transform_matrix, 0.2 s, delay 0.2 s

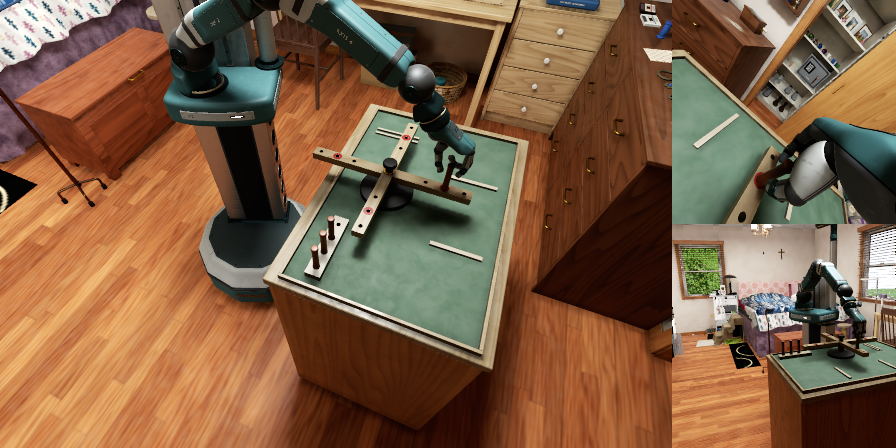R 360 663 144, 2 0 -100, 41 91 1, 16, tips 15 25 124, 16 69 125, 6 43 73. Base. Camera 1004 405 767, -61 -2 -79, -2 100 -1
matrix: -0.912 0.409 0.022 0.360 0.409 0.913 0.005 0.663 -0.018 0.013 -1.000 0.144; gripper: 0.016; thumb: 0.015 0.025 0.124; index: 0.016 0.069 0.125; middle: 0.006 0.043 0.073
base: 0.000 0.000 0.000

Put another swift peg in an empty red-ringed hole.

matrix: -0.909 0.417 0.022 0.364 0.417 0.909 0.005 0.653 -0.018 0.014 -1.000 0.181; index: 0.015 0.069 0.125; middle: 0.006 0.044 0.074
